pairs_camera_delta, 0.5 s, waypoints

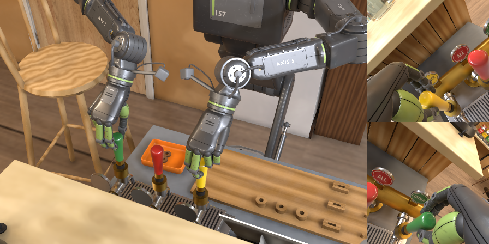R -160 42 1090, 2 76 65, -52 56 -64, 21, tips 14 29 124, 24 66 125, 6 64 126, -10 43 56, -22 42 51. L 40 97 1020, 2 75 66, 52 -57 64, 21, tips 15 -29 124, 24 -64 125, 6 -65 126, -11 -43 56, -22 -42 51. Base. Camera 985, -2 -76 -65

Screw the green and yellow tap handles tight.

R: position x=+1 y=+0 z=-2 rotation rx=+0.7 ry=+35.7 rz=+30.6 grip=-15 thumb thumb_x=+4 thumb_y=+30 thumb_z=-12 index index_x=-2 index_y=-15 index_z=-5 middle middle_x=-1 middle_y=-16 middle_z=-7 ring ring_x=-1 ring_y=+0 ring_z=+0 little little_x=+0 little_y=+0 little_z=+0 | L: position x=+1 y=+1 z=-1 rotation rx=+1.0 ry=+35.0 rz=+30.4 grip=-14 thumb thumb_x=+0 thumb_y=-22 thumb_z=-8 index index_x=-2 index_y=+9 index_z=-3 middle middle_x=+0 middle_y=+12 middle_z=-5 ring ring_x=+0 ring_y=+0 ring_z=+0 little little_x=+0 little_y=+0 little_z=+0 | base forward=+0 left=+0 turn_left=+0.0
